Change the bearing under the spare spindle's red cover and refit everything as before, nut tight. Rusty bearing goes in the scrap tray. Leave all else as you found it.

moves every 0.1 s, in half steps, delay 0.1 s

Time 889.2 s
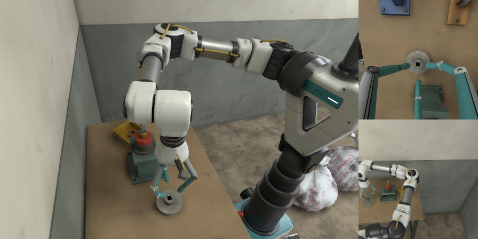C539 R505638340500600500402500518045t500471700i525514700m475515699e499560428

hold
hold
hold
R502510501
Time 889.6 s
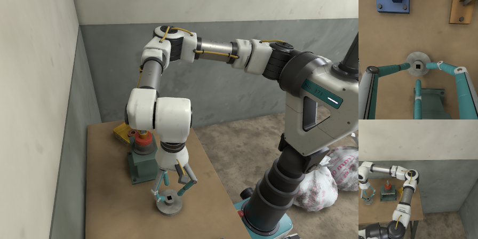C539 R505641340500600500402500517045t500471700i525514700m475515699e499561428

R502524501
R502542501
R502550499
R502546499
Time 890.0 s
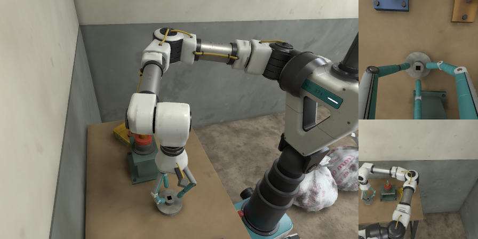C539 R505646340500600500402500517045t500471700i525514700m475515699e499563428

R502536499t500503500i497498500m502499500
R502520499t500508500i492496500m507496500
R502510499t500503500i498499499m501499500
Rt500506498i492496497m507495498
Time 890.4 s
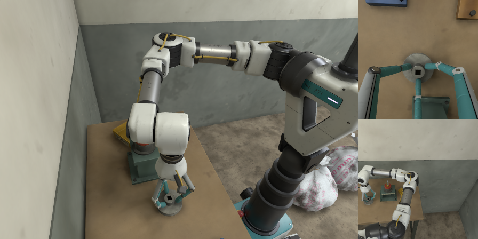C539 R505652340500600500402500517034t500477700i520512700m479512699e498567428

Rt500513496i484491494m516491495
Rt500520494i476486491m524486491
Rt500516496i480488494m518489494
Rt500512497i484491495m514492496
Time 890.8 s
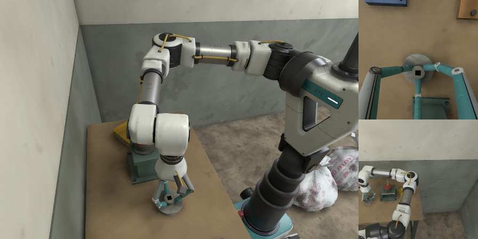C539 R505652340500600500402500517028t500479698i517510698m482510698e498567427

hold
R502488501
R502470501i485490495m515491495
R502438501
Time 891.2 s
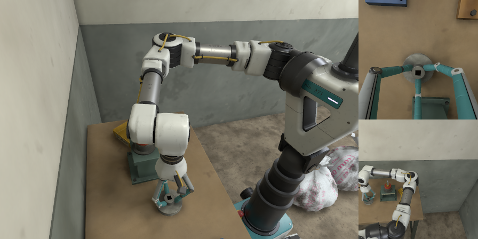C539 R505652340500600500402500517028t500479699i517510699m482510699e498567428

R502396499t500514496i482488493m518490493
R502360499t500516495i479487492m520489492
R501346502500502500500t500518494i477486490m522487491
R497342510e511426513
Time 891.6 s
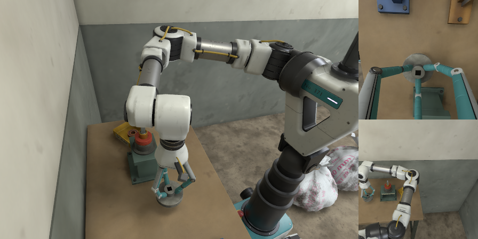C539 R505637340500600500402500517028t500479699i517510699m482510699e499561429

R493344517e513428520
R486346527e516430527
R480350538e517438529
R469362554e517450544
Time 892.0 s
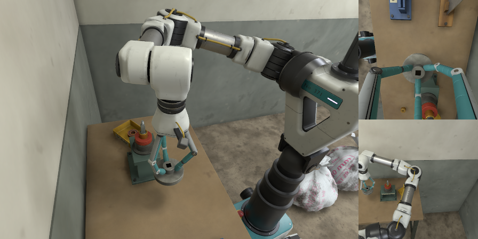C539 R503612343500600500402500518028t500480698i517510699m482510699e501549431

R458378572e518460557
R445402589t500517495i478485491m523487491e518474571
R435430605e519488584
R430460616
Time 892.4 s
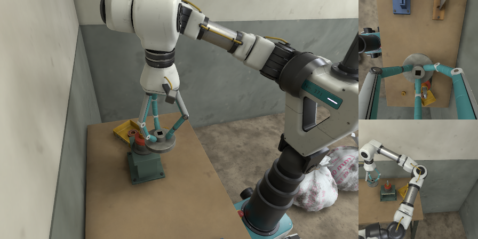C539 R495593355500600500402500518028t500480698i517510699m482510699e504542440

R428486622
R437508605
R455526575
R477528541
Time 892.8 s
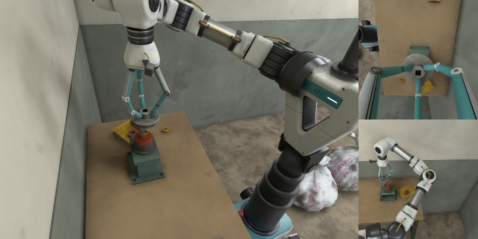C539 R483592374500600499402500518028t500479699i517510699m482510699e507544455

R491520516
hold
hold
hold
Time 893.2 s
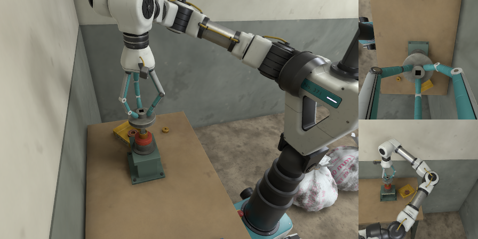C539 R481596378500600500402500518028t500479699i517510699m482510699e507547459

R505504497
R507514498500498500500
R506526500500496500500i477485490
R504530499
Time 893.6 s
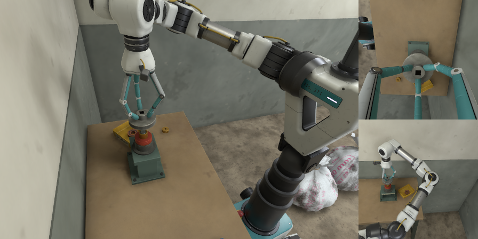C539 R481598378500600500402500518028t500479699i517510699m482510699e507547459

R504530499500496500500
R502530499
R504528499e501514513
R504526499e502508509
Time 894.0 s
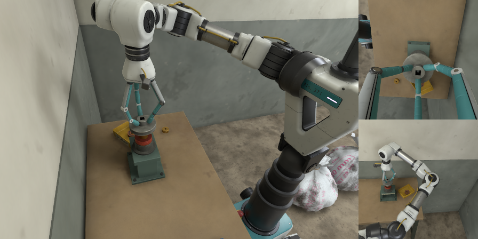C539 R481604378500600500401500516028t500479699i517510699m482510699e507550460

R504522499
R504516499
R504510499
hold
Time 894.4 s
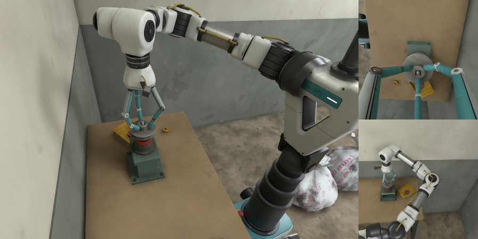C539 R481609378500600500401500516028t500479699i517510699m482510699e507551461

hold
R502500499t500512497i483488493m517490494
R502498499t500504499i494496498m506497498
Rt500499500i501500500m499500500
R504496499t500499500i501501500m499501500
R504494499t500499500i501501500m499501500
R504488499t500498500i502501500m498501500
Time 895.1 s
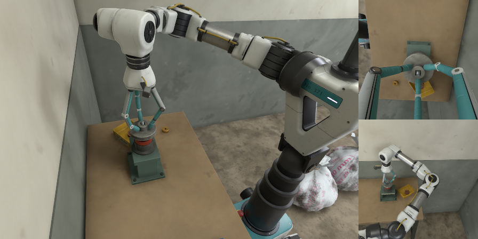C539 R481609378500600500401500516032t500477699i519511699m481511699e507552461

R502474499t500495500i505503500m495503500
R504456501t500497500i503502500m497501500
R506432508500496500500t500497500i503502500m497502500
R511420522500492500500i502501500
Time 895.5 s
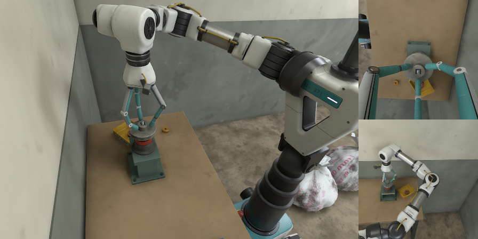C539 R481606378500600500401500516041t500473699i523514699m477513699e507551461

R521430553500488500500
R533454587500482500500
R543478619500478500500t500499500
R547492633500476500500
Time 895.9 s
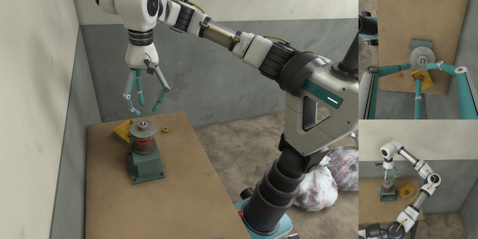C539 R484595384500600500400500510044t500472699i525515699m476514699e510548466

R551510636502476501500e572534619
R550528631502476501500e579540614
R545556618502476501500e581548607
R539580602501476498500
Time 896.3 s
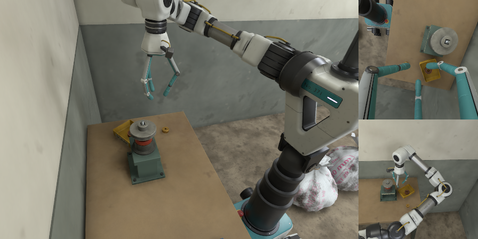C539 R491596407500600500400500496045t500471699i525515699m475514699e521553485

R530606581501476498500
R525622562501476498500
R517634544502476501500
R515638531502476501500
